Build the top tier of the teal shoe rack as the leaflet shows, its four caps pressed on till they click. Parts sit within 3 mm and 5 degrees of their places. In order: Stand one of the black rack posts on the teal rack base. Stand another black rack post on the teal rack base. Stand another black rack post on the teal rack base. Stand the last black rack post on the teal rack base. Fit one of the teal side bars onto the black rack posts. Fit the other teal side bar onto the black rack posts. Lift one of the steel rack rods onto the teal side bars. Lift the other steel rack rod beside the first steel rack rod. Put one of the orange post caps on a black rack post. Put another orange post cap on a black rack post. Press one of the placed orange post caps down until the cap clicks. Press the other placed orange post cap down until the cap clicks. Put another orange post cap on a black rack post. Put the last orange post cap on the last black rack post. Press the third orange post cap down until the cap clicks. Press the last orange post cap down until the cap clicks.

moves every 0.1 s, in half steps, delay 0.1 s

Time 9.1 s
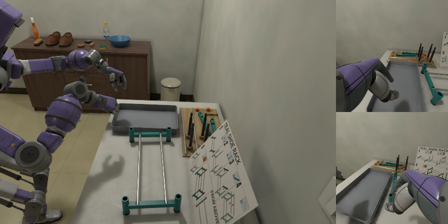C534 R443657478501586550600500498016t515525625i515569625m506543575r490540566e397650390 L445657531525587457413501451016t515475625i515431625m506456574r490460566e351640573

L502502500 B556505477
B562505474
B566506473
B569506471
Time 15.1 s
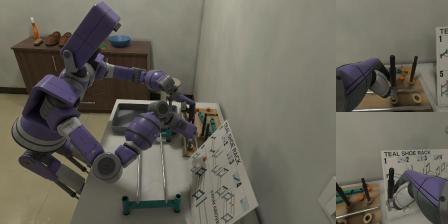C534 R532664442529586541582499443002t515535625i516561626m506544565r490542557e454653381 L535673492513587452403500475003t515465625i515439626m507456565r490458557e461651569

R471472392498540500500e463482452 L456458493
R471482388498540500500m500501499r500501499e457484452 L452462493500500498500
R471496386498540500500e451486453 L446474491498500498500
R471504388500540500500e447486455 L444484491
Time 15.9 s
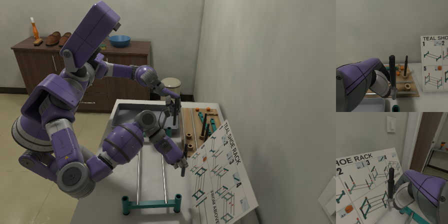C534 R522664399546587520543498410003t515535625i516561626m507545563r490543556e437648365 L516666489516586451403504474003t515465625i515439626m507456563r490458556e458650573

R479524420498530498500 L472512496
R485516444498520500500 L480508496
R494508470500510500500 L490506498
R498504488500504500500
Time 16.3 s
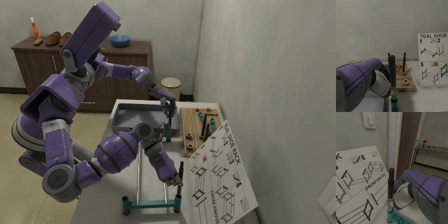C534 R518668383549586511526497403003t515535625i516561626m507545563r490543556e428646360 L510668488516586451403504475003t515465625i515439626m507456563r490458556e457651575

hold
R500500502
R500500502
R500504502 L500504500500500502500
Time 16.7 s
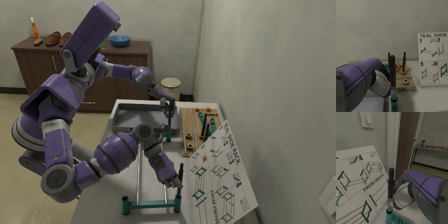C534 R518668383550586510525497403003t515535625i516561626m507545563r490543556e428646360 L510668488516586451403504475003t515465625i515439626m507456563r490458556e457651575

R500510500502500500500e498496498 L500508500500500504500
R500512500e498496498 L500512498
R500510500e498498500 L502512498
R500512502 L502512500
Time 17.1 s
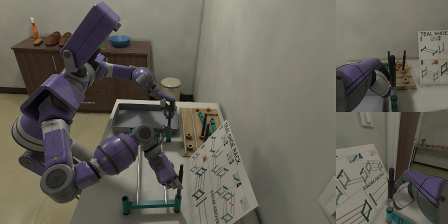C534 R518670383549586511525498403003t515535625i516561626m507545563r490543556e427646360 L510670488515586451403502475003t515465625i515439626m507456563r490458556e456652575

R500512500 L500512502
R500514500 L500514502
R500512500 L500512500
R500512502 L500512500
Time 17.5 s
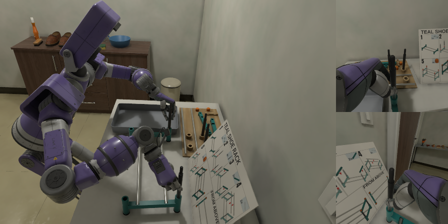C534 R518673383549586511525498403003t515535625i516561626m507545563r490543556e427646360 L510673488515586451403502475003t515465625i515439626m507456563r490458556e456653575

R500510500 L500512500
R500510500 L500512500t502490497m500499499r500499499
R500512500 L500512500
R500514500 L500512500
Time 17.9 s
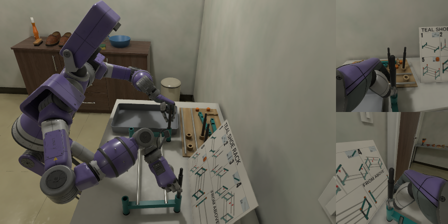C534 R518675383549586511525498403003t515535625i516561626m507545563r490543556e426647360 L510675488515586451403502475003t515465625i515439626m507455563r490457555e455655575

R500512500 L500510500
L498506500
hold
L500500500
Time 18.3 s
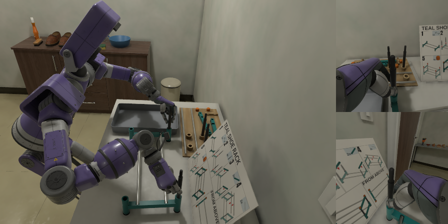C534 R518677383549586511525498403003t515535625i516561626m507545563r490543556e426648360 L510677488515586451403502475003t515465625i515439626m507455562r490457555e454655575

hold
Rt501508498i500492498 Lt501492498i501508498
R500500500t500503499i500497499 L500500500t500497499i500503499
R500502500t500499500i500501500 Lt500501500i500499500
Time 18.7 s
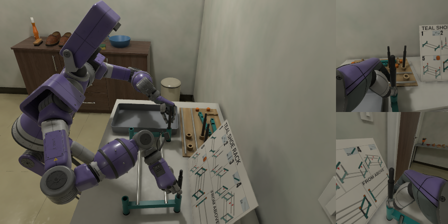C534 R518677383550586511525498403003t515535625i515561626m507545563r490543556e426648360 L510677488515586451403502475004t515466625i515439626m507455562r490457555e454655575

Rt500499500 L500502500t500501500i500499500
Rt500498500i500502500 Lt500502500i500498500
Rt500498500i500502500 Lt500502500i499498500
Rt500493500i500506500m500500502r500499502 L500500500t500506500i499495500m500500502r500501502
Rt500491500i500507500m500499505r500499505 Lt500509500i500493500r500501505
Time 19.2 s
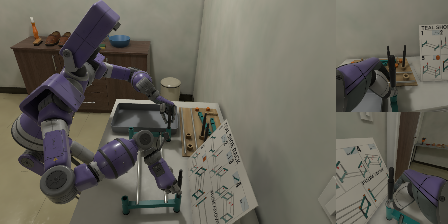C534 R518677383550586511525498403008t515532625i516564626m507545563r490543556e426648360 L510677488515586451403502475008t515468625i515436626m507455562r490457555e454655575

Rt500493499i500505499m500499504r500497506 Lt500507499i500495499m500501507r500501505
Rm500499507r500498506 Lm500503506r500501505
Rm500500506r500499505 Lm499501508r500501505
Ri499500500m500500505r500500504 Lr500501505
